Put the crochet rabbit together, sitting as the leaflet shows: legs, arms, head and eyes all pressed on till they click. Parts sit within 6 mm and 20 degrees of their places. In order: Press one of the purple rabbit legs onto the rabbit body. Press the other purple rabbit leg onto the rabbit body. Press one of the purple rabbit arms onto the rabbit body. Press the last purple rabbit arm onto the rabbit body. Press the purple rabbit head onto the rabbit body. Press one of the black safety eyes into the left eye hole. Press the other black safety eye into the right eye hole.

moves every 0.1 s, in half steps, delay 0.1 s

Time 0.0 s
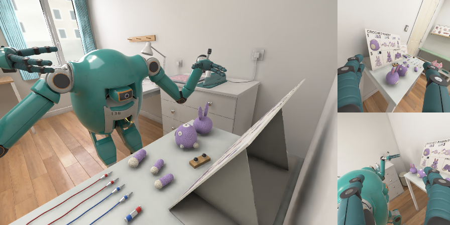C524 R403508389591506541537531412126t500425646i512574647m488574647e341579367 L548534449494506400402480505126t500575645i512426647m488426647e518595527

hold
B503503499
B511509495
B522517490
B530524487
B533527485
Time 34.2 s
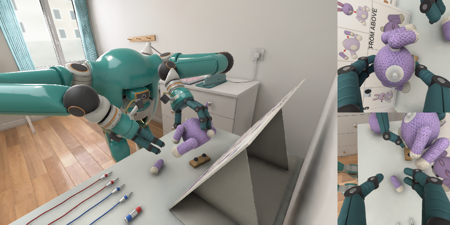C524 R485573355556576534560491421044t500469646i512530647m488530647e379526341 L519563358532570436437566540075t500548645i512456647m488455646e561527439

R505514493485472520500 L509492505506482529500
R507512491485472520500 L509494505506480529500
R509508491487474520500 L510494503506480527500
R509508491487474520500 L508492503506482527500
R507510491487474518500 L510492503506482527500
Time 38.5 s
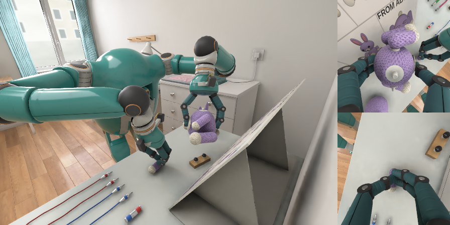C524 R488583355517594528589497454000t500499639i512503643m488505642e403528337 L524559361489590458401486495075t500548645i512456647m488455646e566533447

R493452560479508489500t500509496i500490496m500492498 L495494495506482527500
R493462570476508486500t500491506i500504504m500505504 L495494495506482527500
R495478548485506492500t500494505i500502503m500502503 L497496495504490517500
Rt500496504i500500502m500501502
R500500500t500500502m500498501
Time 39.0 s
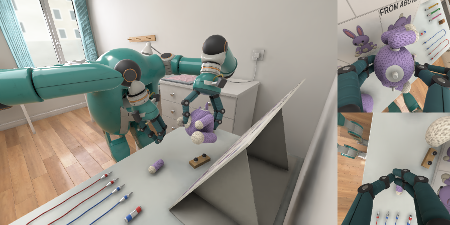C524 R487575367526596513585484451000t500494645i512505646m488507646e400522338 L523558360477589460407468483075t500548645i512456647m488455646e566535447

Rm500497501 L500500500500500500500
R500500500500500500500t500503498i500497499m500498499
R500504488504498503500t500499499i500501499m500502499
R502508472509496505500t500487500i500512500m500513500
R503514454515494508500t500481501i500516500m500521501
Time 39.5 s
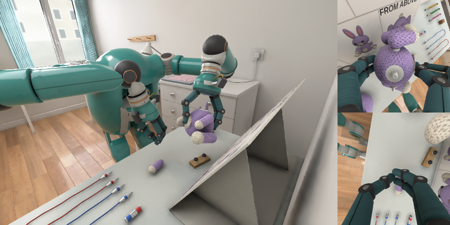C524 R487575364524596516586487451000t500492645i512507646m488509646e401523338 L523558360477589460407468483075t500548645i512456647m488455646e566535447

R505518440519492509500t500477501i500523501m500521501
R505516442519494509500
R502512458513496508500
R502508476507496505500
hold
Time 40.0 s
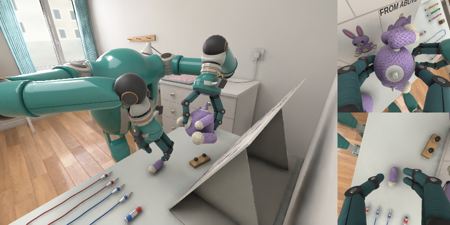C524 R488579352515594531589500455043t500469646i512529647m488529647e404527337 L523558360477589460407469483075t500548645i512456647m488455646e566535447

hold
hold
hold
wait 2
R500506500500504500500t500505500i500494500m500495500
R500512502500508500500
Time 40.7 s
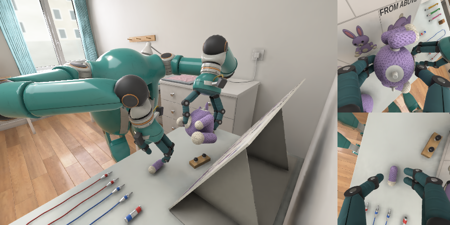C524 R488579352515594531589500455044t500469646i512530647m488529647e404527337 L523558360477589460407468483075t500548645i512456647m488455646e566535447

R499520504500512500500t500505500m500495500
R499524504500514500500t500505500i500494500m500495500
R497526504500516500500t500505500i500494500m500495500
R498526502500516500500t500505500i500494500m500495500
R500524502500514500500t500505500i500494500m500495500
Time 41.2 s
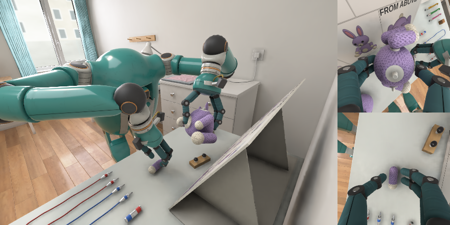C524 R488585353519594529583500444027t500477646i512521647m488522647e402530337 L523558360477589460407468483075t500548645i512456647m488455646e566535447

R500522502498512500500t500505500i500494500m500495500
R500514502498508498500t500505500i500494500m500495500
R500508502500506498500t500505500i500494500m500495500
R500506500t500500499i500494500m500499500
Rt500505498i500496498m500496498
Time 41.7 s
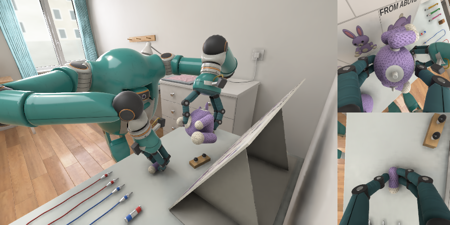C524 R488589353522594527578499437016t500482646i512514647m488517647e400531337 L523558360477589460407468483075t500548645i512456647m488455646e566535447

Rt500515494i500490495m500489495
Rt500523490i500484492m500482493
Rt500526488i500482492m500481493
Rt500524488m500481492
Ri500482492
R500502500
R500488500 L501498496501498504500
R499472504498500502500e500478500 L503496494502494510500
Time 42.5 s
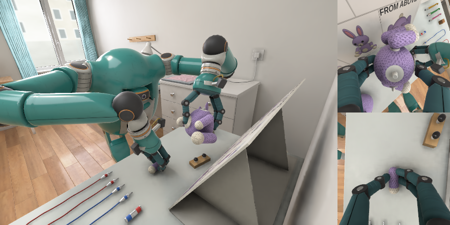C524 R488588353522594527578500437013t500484645i512512647m488516646e400531337 L523558360476589460407467483075t500548645i512456647m488455646e566535446

R496452524490500498500 L505494493504488517500
R495442546483500493500 L505494493505484523500
R492448566475500490500 L503492492504482527500
R492460580469500489500 L501496494504480527500
R492466582467502489500 L498500498506480527500
